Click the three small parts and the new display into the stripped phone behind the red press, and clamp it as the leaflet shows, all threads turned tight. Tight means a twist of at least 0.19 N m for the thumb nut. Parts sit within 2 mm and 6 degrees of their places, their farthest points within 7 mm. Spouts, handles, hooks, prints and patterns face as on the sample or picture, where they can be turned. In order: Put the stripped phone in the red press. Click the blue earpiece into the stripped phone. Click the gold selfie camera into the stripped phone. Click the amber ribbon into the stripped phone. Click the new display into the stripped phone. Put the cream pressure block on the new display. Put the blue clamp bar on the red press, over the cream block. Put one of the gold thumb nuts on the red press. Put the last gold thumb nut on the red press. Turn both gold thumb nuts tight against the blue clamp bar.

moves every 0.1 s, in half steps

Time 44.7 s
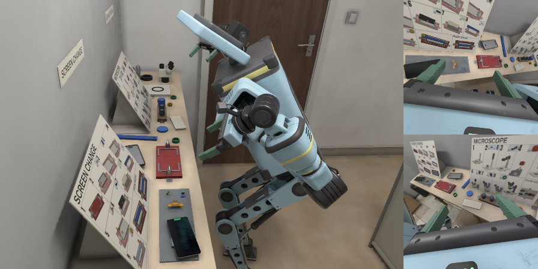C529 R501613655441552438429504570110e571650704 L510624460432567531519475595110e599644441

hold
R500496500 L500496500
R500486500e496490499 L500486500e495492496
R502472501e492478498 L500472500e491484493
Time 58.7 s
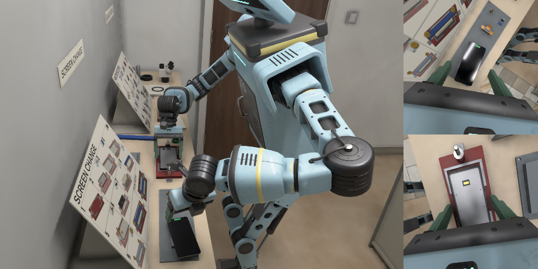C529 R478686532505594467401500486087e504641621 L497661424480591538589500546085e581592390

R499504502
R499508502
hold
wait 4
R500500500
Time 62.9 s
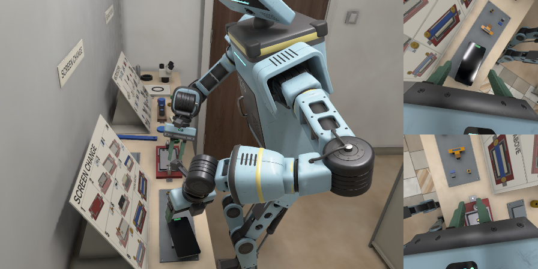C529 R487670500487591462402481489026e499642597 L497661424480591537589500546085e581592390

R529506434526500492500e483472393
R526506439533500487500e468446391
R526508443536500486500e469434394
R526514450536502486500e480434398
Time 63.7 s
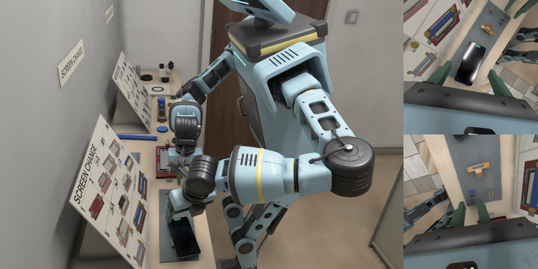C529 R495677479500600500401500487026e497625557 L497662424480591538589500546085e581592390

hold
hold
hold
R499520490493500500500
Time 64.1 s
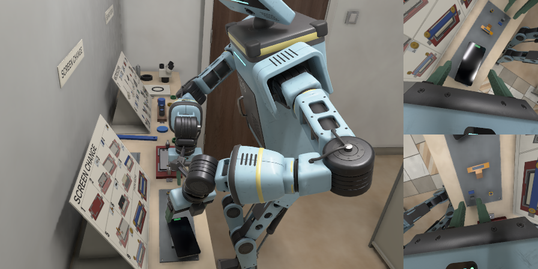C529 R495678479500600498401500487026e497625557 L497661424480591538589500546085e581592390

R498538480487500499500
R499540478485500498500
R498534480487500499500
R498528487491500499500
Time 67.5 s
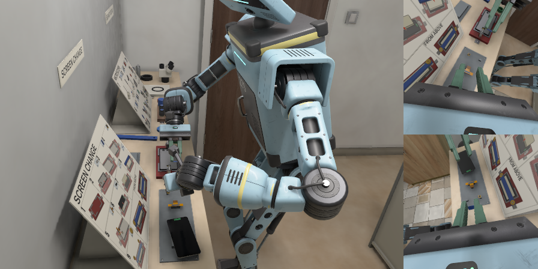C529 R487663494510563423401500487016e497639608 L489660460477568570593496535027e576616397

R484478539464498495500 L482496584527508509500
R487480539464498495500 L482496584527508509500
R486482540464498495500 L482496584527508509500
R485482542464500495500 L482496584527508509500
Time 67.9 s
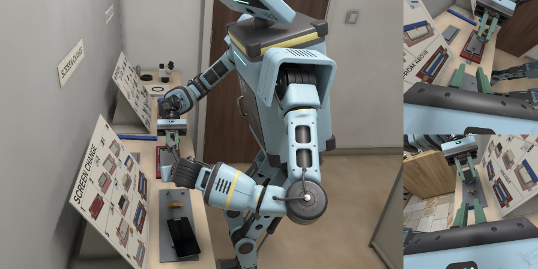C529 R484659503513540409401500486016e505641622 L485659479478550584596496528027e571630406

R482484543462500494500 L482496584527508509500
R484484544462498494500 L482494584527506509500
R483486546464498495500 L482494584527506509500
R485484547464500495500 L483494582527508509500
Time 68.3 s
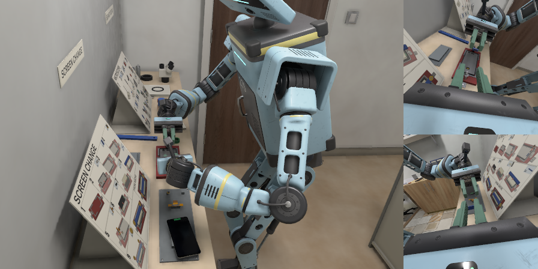C529 R480655513514513402401501486016e515646629 L481658497480530593598497522027e566642418

R484484548464500495500 L483496582527508509500
R484486548464498495500 L485496579526508508500
R484486544465498496500 L486496573524506507500
R487488534471500497500 L486496557519504507500
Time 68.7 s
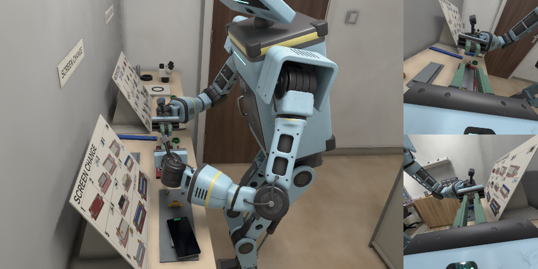C529 R476652522514487402401501486016e525651627 L478657514484511598599499516027e560652432

R493492524482500499500 L490498538513504505500
R497496512491500499500 L496498519
L500500504
hold
hold
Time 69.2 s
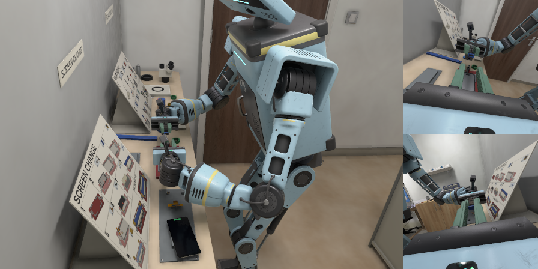C529 R476652525514481403401500486016e528653626 L477657518486506599599500514027e558654437

hold
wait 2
L495496516
L490490529497500501500
L491490532
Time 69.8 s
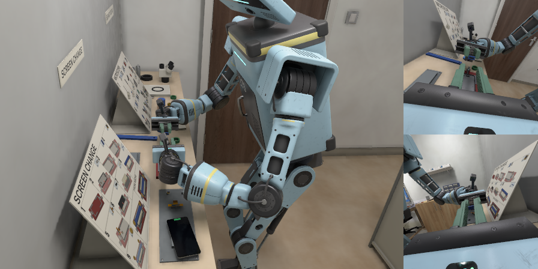C529 R476652525514481403401500486016e528653626 L476656520486507599599500514027e556654438

L492494526
L495496520
L498498515
L499500509
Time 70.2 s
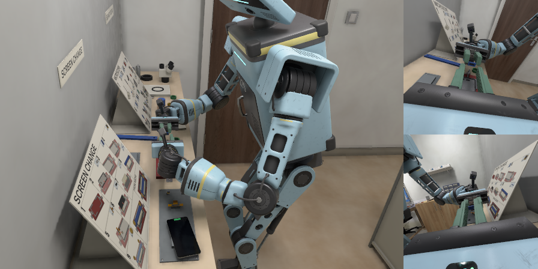C529 R476652525514481403401500486016e528653626 L475655526486508599599501514027e554654440

hold
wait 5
L500498500
L499496497500500500486
hold
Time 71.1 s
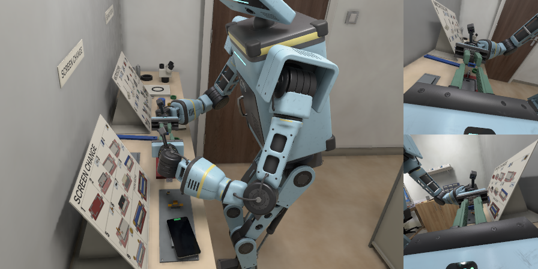C529 R476652525514481403401500486016e528653626 L475654526486508599599501514024e554654440

hold
hold
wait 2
R500500500500500500515
hold
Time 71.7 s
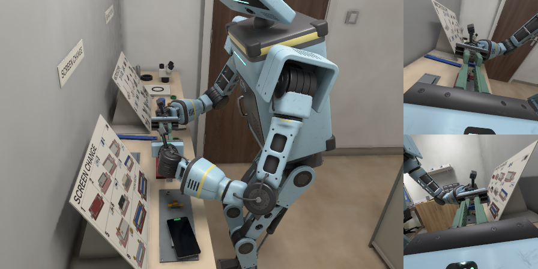C529 R476652525514481403401500486026e528653626 L475654526486508599599501514015e554654440

hold
hold
R499498513
R495494536
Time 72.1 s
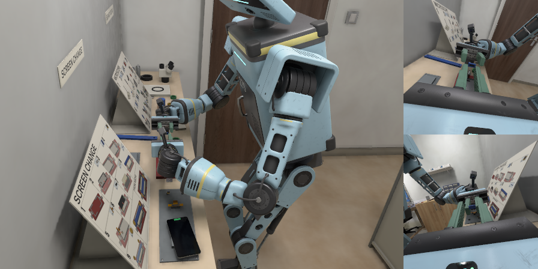C529 R476651526514481403401500486031e528652627 L475654526486508599599501514015e554654440

R496492555506500501500 L500502504494500499500
R500496564520498502500 L499508509485500498500
R505502567530498504540 L502512513479500497500
R507504568535498507540 L502516517471500495500
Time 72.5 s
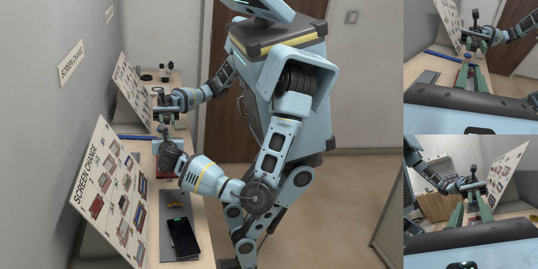C529 R476651541515498401401500485041e528646640 L475656528486520597599500514015e551653438

R509504568535498507540 L502516520466500494500e466486487
R507506568535498507528 L501518519464500495500e463486492
R506508570536498505500 L502518517464500495500
R506506570535498507500 L502516517465500493500
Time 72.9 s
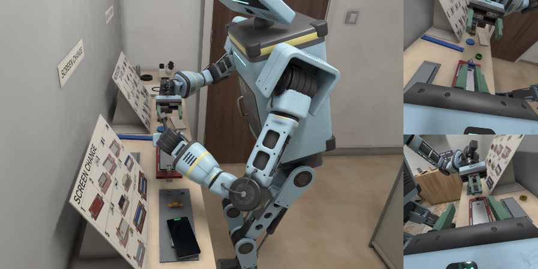C529 R477652555516522404401500484076e528632656 L475659531487543589599501514015e543649436

R507510571535498507500 L502518517465500493500
R506510570536498505500 L502516517465500493500
R506512570536498505500 L501516514464500495500
R503514571535498507500 L501516514464500495500
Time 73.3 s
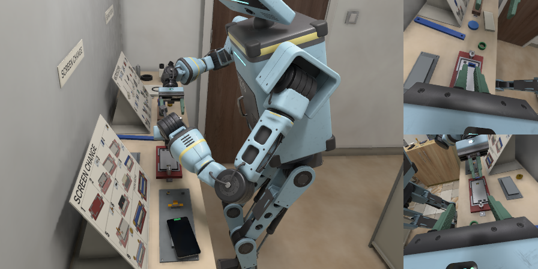C529 R478654571515548413401500483076e529617667 L475663535489566574599500514015e533646440

R503516571534496508500 L501516514465500493500
R503518571534496508500 L501514514465500493500
R502520573537496508500 L502514513464500495500
R502522573537496508500 L503514511464500495500
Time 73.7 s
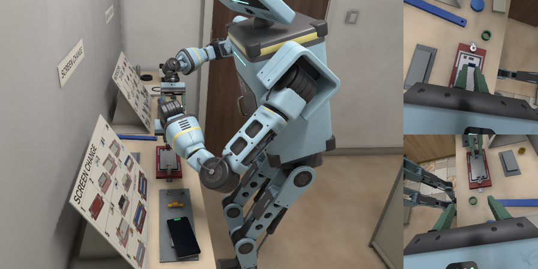C529 R478658587514570430402499480076e530605673 L476666538492584554599500514015e522642447

R500522572534496508500 L501514510465500493500
R499522573534496508500 L501514510465500493500
R500520572534496508500 L502514508465500493500
R499518569534496508500 L501512505465500496500
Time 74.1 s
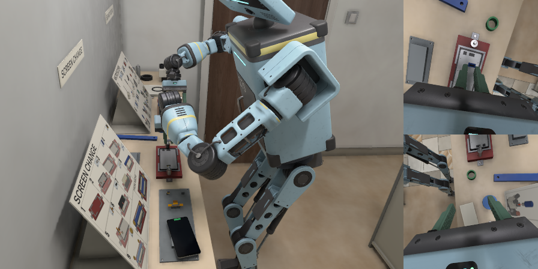C529 R479663605510588454403499476076e532596675 L476670540497596526599499515015e513637458

R500516560529496505500 L501522510465500496500
R500512544521498503500 L501540522466500494500
R499508525512498503500 L504546525471500495500e478480561
R498502511 L502540517479500497500e483480541
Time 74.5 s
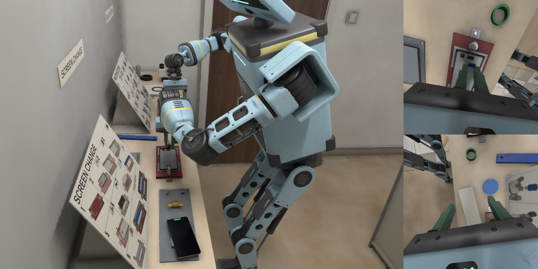C529 R479665613509594466403500474076e533592676 L477677544500600505599499515015e507633471

R499500502502500501500 L500526507488500497500
hold
hold
hold
hold
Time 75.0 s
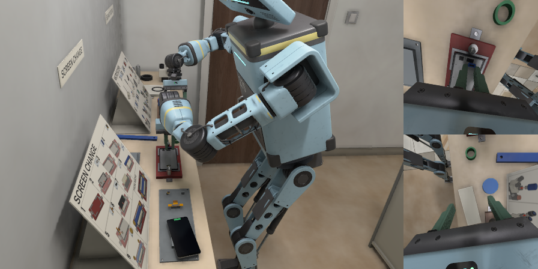C529 R479665613509594467403500474076e533592676 L477680545501600499599499515015e506632474

hold
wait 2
L495508501501504503500
L491518504501508503500
L494518503501506503500
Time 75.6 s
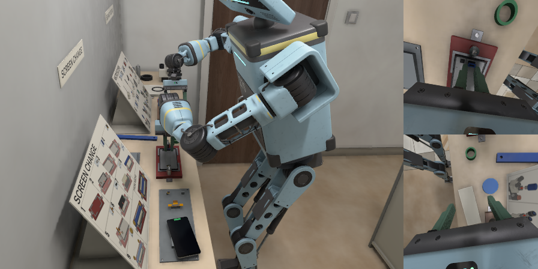C529 R479665613509594467403500474076e533592676 L475683545500600499599500511015e506632474

L496514502
L500510500
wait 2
L500500500
hold
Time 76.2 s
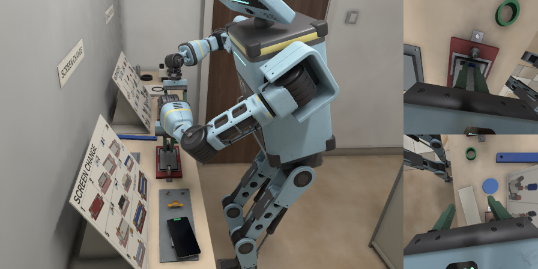C529 R479665613509594467403500474076e533592676 L475684546499600500599501511015e507632474

hold
hold
L500500500500500500506
hold
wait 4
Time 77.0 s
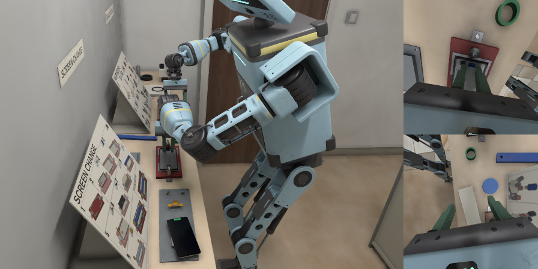C529 R479665613509594467403500474076e533592676 L475684546499600500599501511021e507632474

L499496506
L498492511500500500485
L499494509
hold
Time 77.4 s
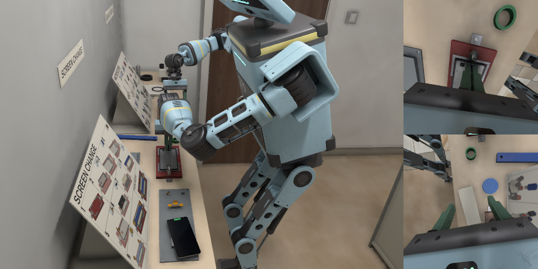C529 R479665613509594467403500474076e533592676 L475683547499600500599501511003e506631476

hold
hold
L500504500
L500510500
L501516498
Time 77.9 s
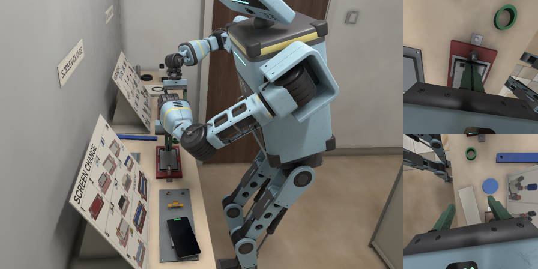C529 R479665613509594467403500474076e533592676 L475683547499600500599501511003e506631476

L502522497
R500502500 L503528495
L503534495
L504540493
